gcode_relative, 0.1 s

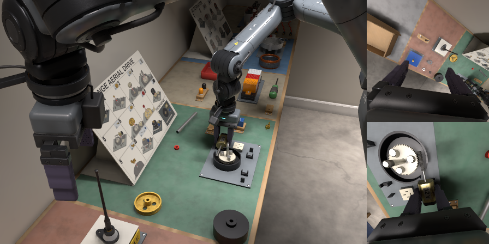R 440 -242 35, 0 0 -100, 100 -1 0, 35. L 525 392 436, 11 -5 -99, 33 -94 8, 94. Base. Camera 259 680 750, 28 -78 -57, -95 -33 -1

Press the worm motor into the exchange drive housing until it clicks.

T1 G91 G1 X0.3 Y0.6 Z-3.6 A0.0 B0.0 C0.0 S22.8
